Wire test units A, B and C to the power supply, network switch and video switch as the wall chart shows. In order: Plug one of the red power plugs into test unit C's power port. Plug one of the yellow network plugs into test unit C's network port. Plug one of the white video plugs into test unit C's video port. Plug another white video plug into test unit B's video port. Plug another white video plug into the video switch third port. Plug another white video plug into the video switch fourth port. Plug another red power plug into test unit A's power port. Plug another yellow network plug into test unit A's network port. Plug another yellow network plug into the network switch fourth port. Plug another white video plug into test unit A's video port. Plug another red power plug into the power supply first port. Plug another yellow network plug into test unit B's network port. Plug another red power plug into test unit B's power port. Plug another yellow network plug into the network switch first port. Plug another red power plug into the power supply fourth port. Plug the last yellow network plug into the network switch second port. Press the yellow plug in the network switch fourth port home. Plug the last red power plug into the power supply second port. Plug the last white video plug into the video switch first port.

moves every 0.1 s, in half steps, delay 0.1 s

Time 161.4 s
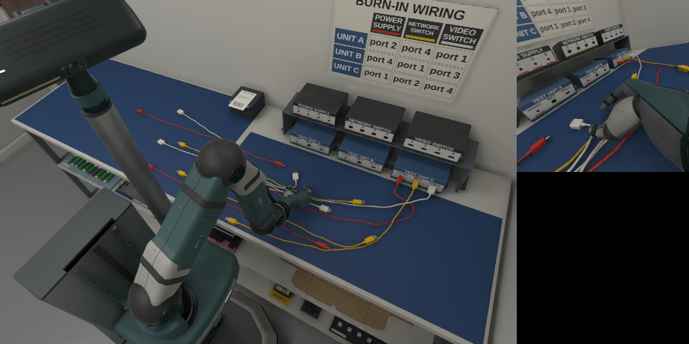C552 R508731411502551586600500497022t515522624i515573625m506543574e466621352

R496508553500492500500
R495514564500490500500
R498516558500492500500
R498520539500494500500
R498522519
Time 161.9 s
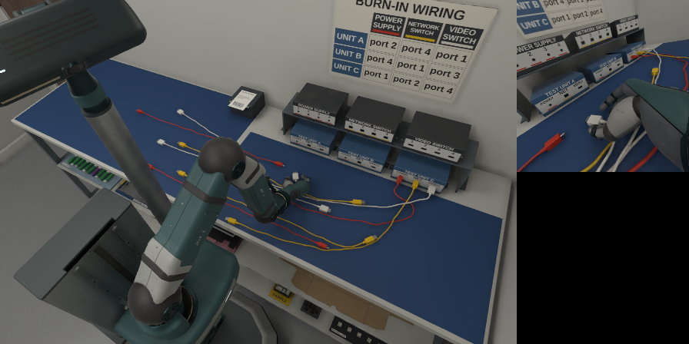C552 R507734425497551586600500504022t515522624i515573625m506543574e465625357

R499514506
hold
Rt499503500i500497500
Rt500509499i501492499m500500497
Rt500514497i501486497
Rt500517496i502484496m500500497
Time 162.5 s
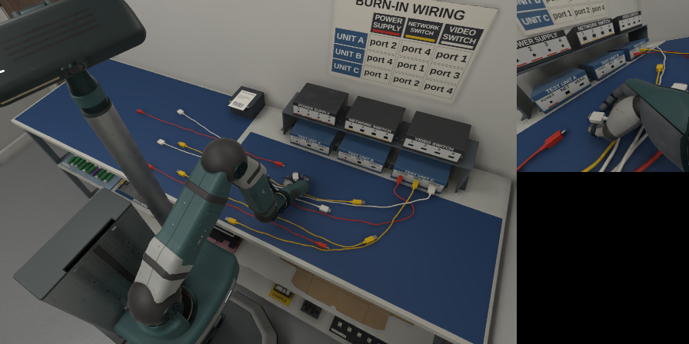C552 R507736426496551586600500505019t516523624i516571625m506543574e465628359

Rt499514496i501488497m500500497
Rt499508498i501492498m500500497
R501496498t499503500i500497500m500500497
R501472498t499505499i500495499m500500497
R503442499t500501500i500498500m500500497
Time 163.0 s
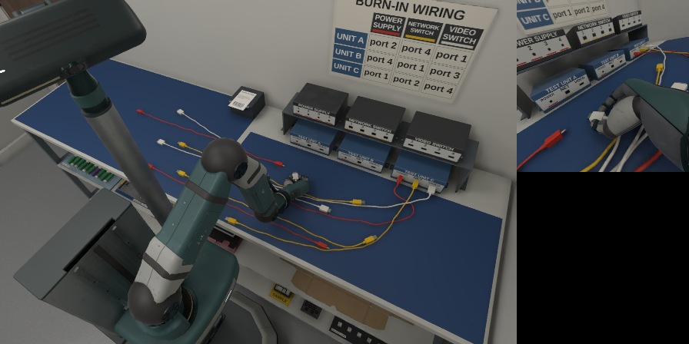C552 R507736426496551586600500505007t516531623i516563624m506543568e465628359

R513416495500502500500t500504499i500496499m500500497
R533410486500506500500m500500497
R565436473500512500500m500501498
R596466462500518500500
R612482456500520500500m500501499
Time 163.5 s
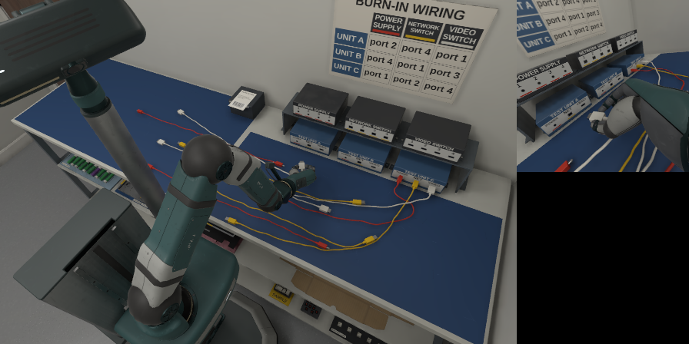C552 R518717422502551586600500497008t516531623i515564624m506544564e462614346

R614486453500520500500t501505499i501495499
R614488453500520500500t501507499i501493499
R615488451500520500500t501509498i501492498
R615488451500520500500t501511497i502490497
R607486454501518498500t501512496i502489496
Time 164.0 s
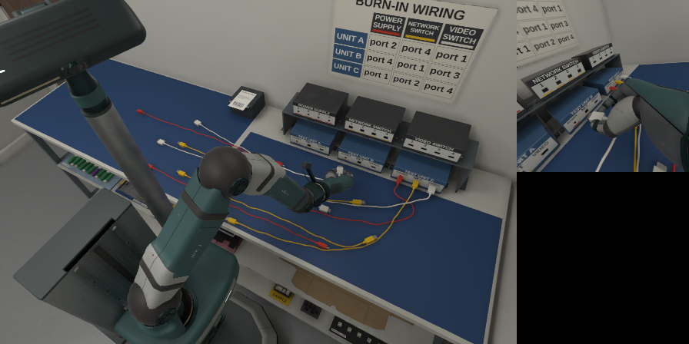C552 R549713410518551584598500479007t516532624i515563624m506545563e472617340

R588490461501514498500t501513496i502487496
R564494470500510500500t501513496
R535496481t501514496i502486496
Rt501511497i502489497
Rt500506499i501494499
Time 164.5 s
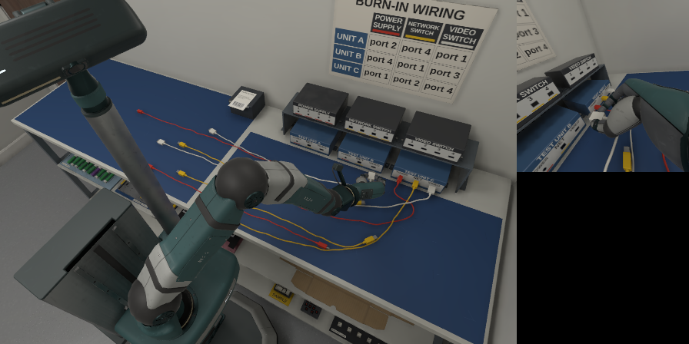C552 R566711403526551582595500470007t516532624i516563624m506545563e476620337

Rt500505499i500495499
hold
R500500500500500500500
R500500500t501507498i501493498
hold
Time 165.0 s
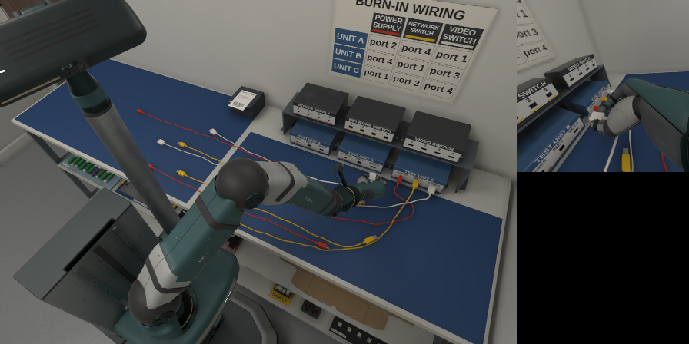C552 R566711403526551582595500470008t516531624i515563625m506545563e476620337

hold
hold
hold
hold
B496500500
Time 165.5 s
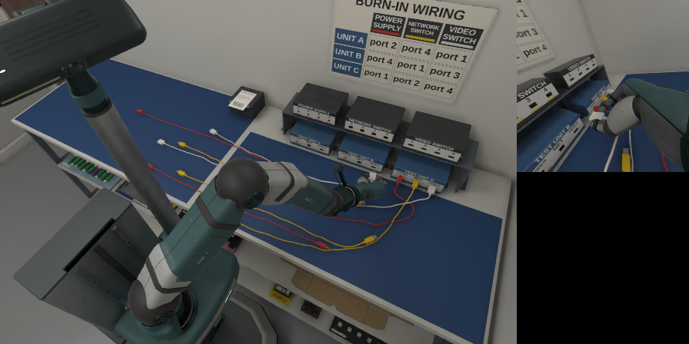C552 R566711403526551582595500470008t517532624i515563625m506545563e476620337

B486500500
B473500501
B460500503
B450500504
B444500504
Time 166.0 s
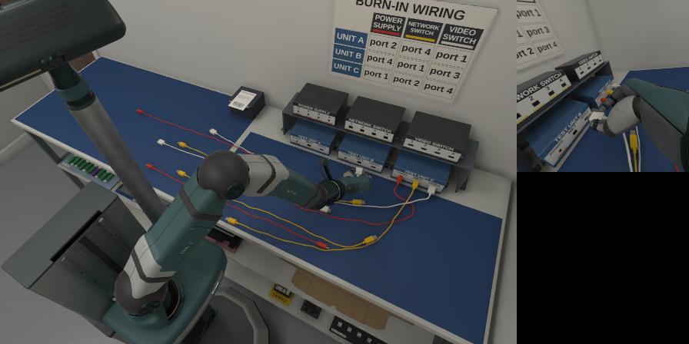C552 R554711411525551582596500470008t517532624i515563625m506545563e467620343

B441500504
B443500504
B448500504
Rt500506499 B457500503
B469500502
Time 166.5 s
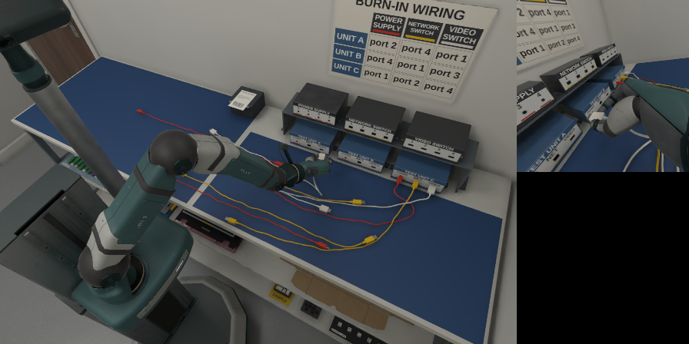C552 R527711428524551583596500472008t517532624i515563625m506545563e440620359

B484500501
hold
hold
hold
hold
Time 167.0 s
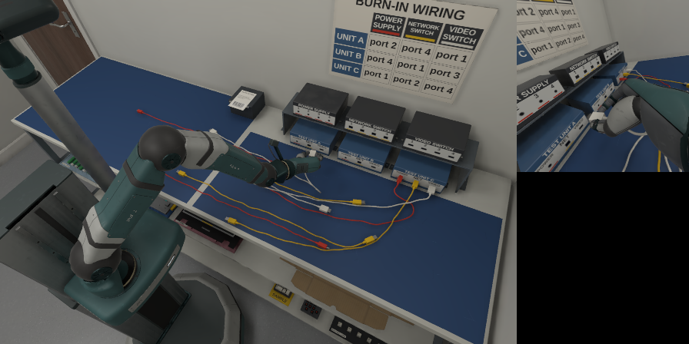C552 R522711431524551583596500472008t516531624i515563625m506545563e433620364

hold
hold
hold
hold
R528504491500504500500
R562508480500508500500
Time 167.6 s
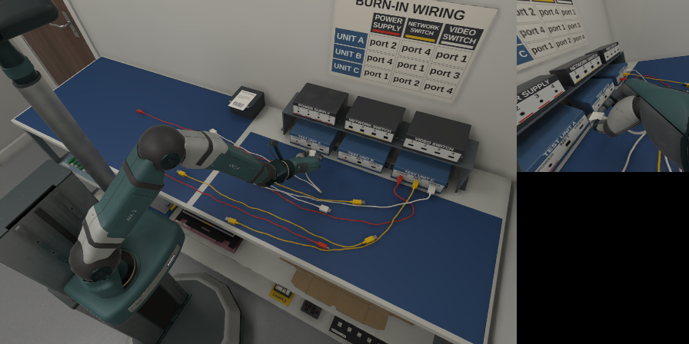C552 R522711431524551583596500472008t516531624i515563625m506545563e434621364

R590514471502512501500
R606516465502514501500t500508498i501493498
R615516460499514502500t500509497i501491497
R618516457499514502500t501511497i502489497
R618522457502514501500t501513496i502488496
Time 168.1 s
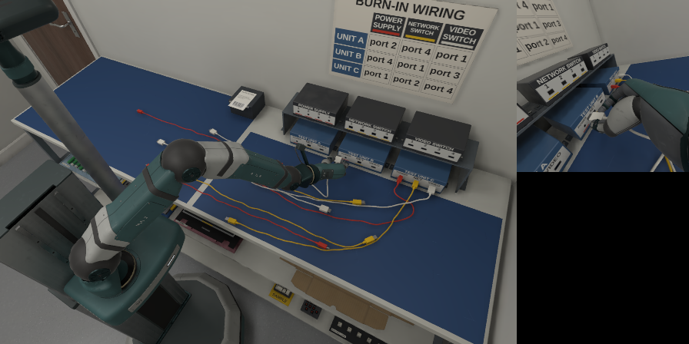C552 R546715424532551580593501462007t516532624i515563625m506545563e443632362

R610534460502512501500t501514496i502486496
R577556476t501515495i502485495
R542570495
R526554514t501515495
R522528525501498498500
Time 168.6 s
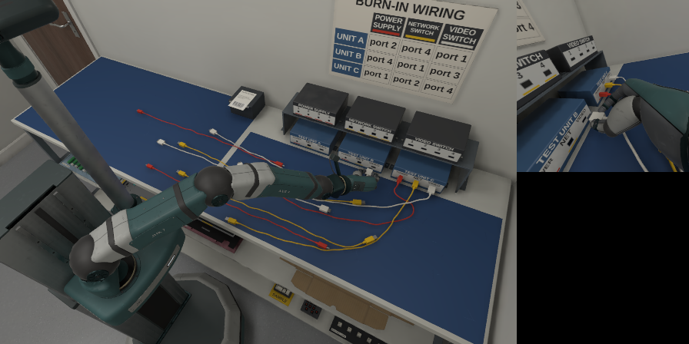C552 R569727418537551577589503455007t516532624i515563625m506545563e455655361

R510512516
R503502503t501512496i502487496
Rt500507498i501492498
Rt500505499i501494499
hold
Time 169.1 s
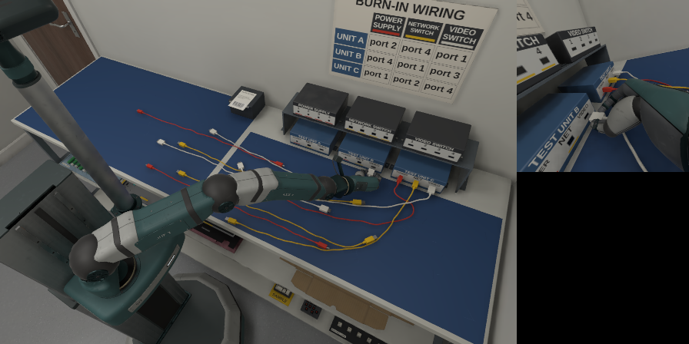C552 R572731422537551578590502456007t516532624i515563625m506545563e456663362

R504500500499500497500i501493498
R506500501
R505500502499500497500
R503498503
R502500505500500500500
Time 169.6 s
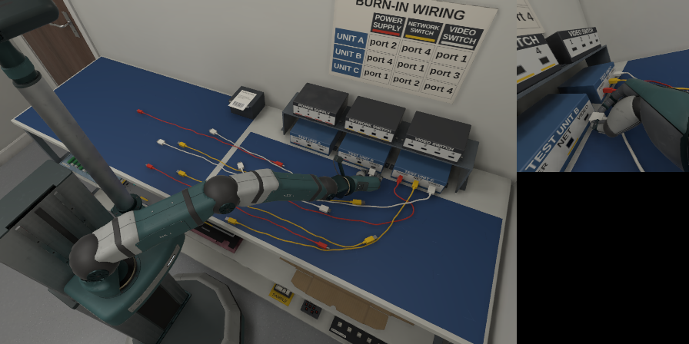C552 R573731422537551578590500456008t516531624i515563625m506545563e456665362

R502502505
R502500505
R502498505
R503500503t501509497i501493498
Rt502511497i502491498
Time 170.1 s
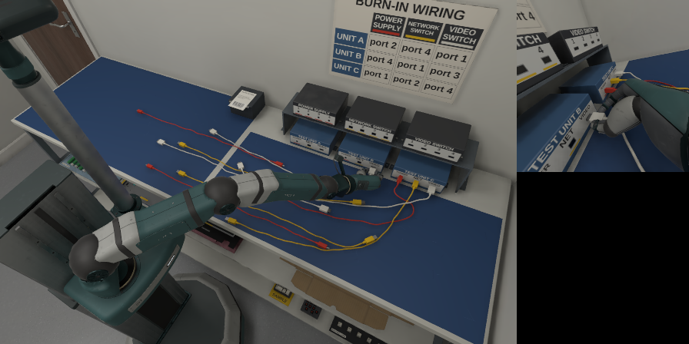C552 R574731423537551578590501457008t515531624i515563625m506545563e456666363

Rt502512496i502489497
Rt502514496i502487496
Rt502516495i502485495
R499500502500500500500
R498500499
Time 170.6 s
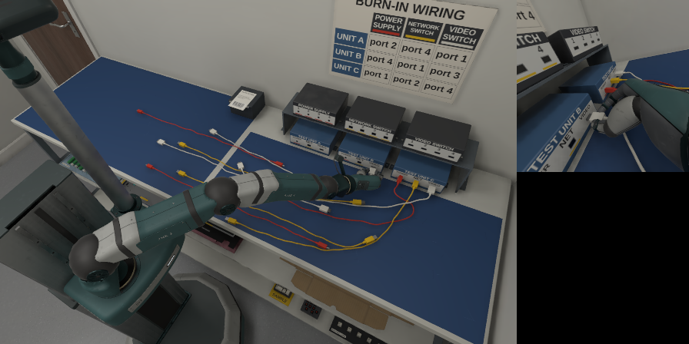C552 R574731423537551578590501457007t516532624i516563625m506545563e456666363

hold
R499500497t502513496i502487496
R498500495t501507498i501492498
R496500494t501506498i501494498
R496500494t501506499
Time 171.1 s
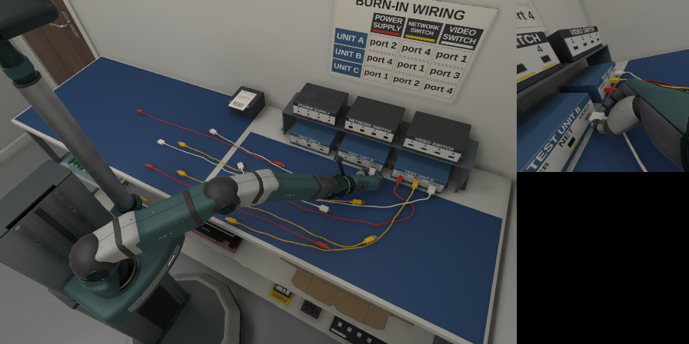C552 R573731423537551578590501457007t516532624i515563625m506545563e456665362

R496500494
R497500497
R498498499500500500500
R500498500
hold
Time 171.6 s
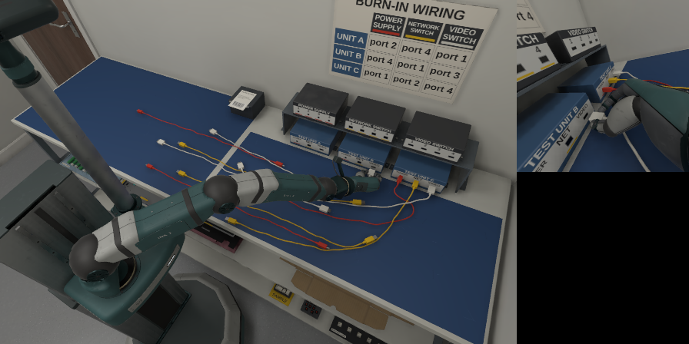C552 R573732422537551578590501456008t517531624i516563625m506545563e456664362

hold
R502498501499500502500
R503496503498500504500
R502498505
hold
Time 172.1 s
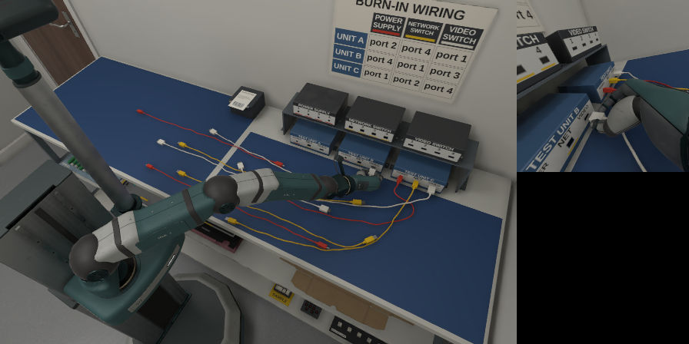C552 R573731423536552577590502456008t517531624i516563625m506545563e456665362

R501500503
R503500503500500500500
R504500506
hold
R503498503t501508498
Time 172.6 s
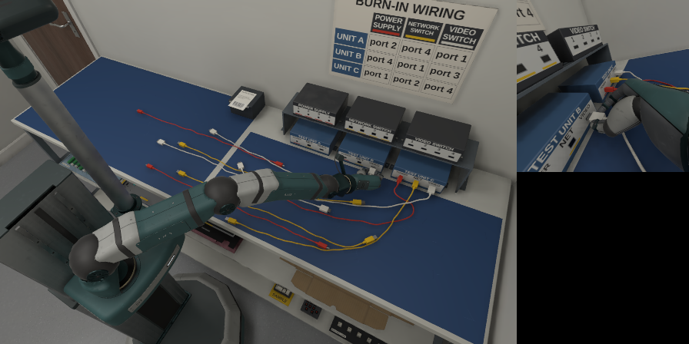C552 R574731423536552577590502457008t516531624i516563625m506545563e456666363

Rt501510497i501492498
Rt501511496i501490497
Rt502513496i502488497
Rt502515495i502486495
R500500500t502516495i502485495
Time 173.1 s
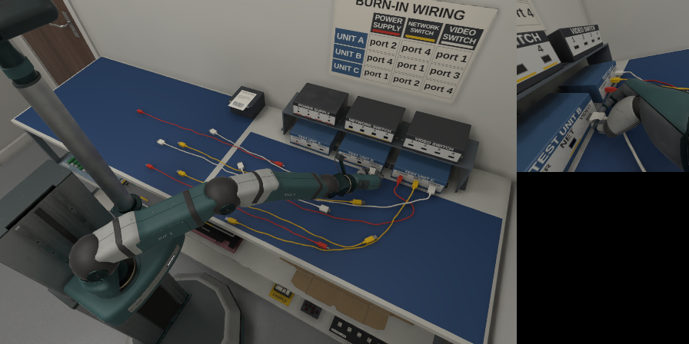C552 R574731424536552577590502457007t516532624i515563625m506545563e456666363

R498500499
hold
R499500497t501510497i501490497
R497500497t501506499i501494499
R496498494
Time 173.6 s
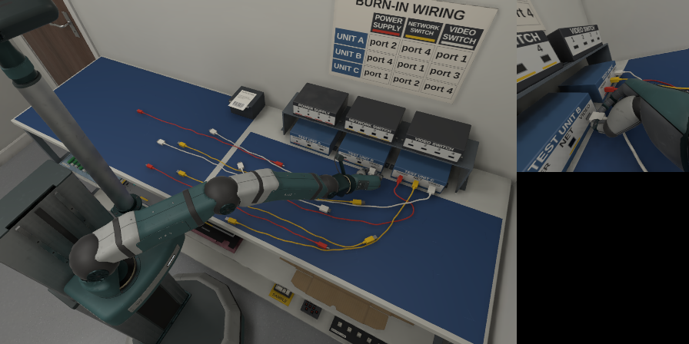C552 R574731423536552577590502457007t516532624i515563625m506545563e456666363

R494500493
R496500494
hold
hold
hold
R502498501499500497500
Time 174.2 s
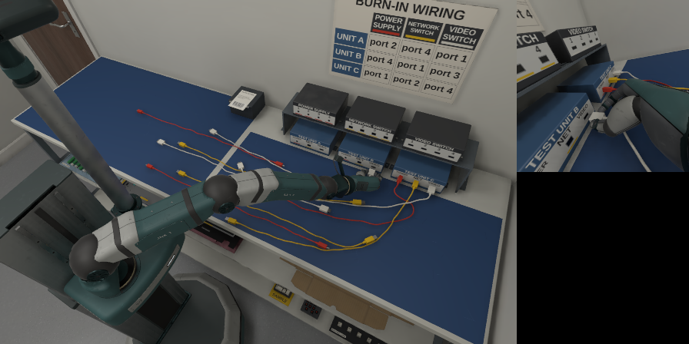C552 R573731422536552577590502456008t517532624i515563625m506545563e456664362

R504498502500498496500
R503500503
hold
R501500503
R503500503
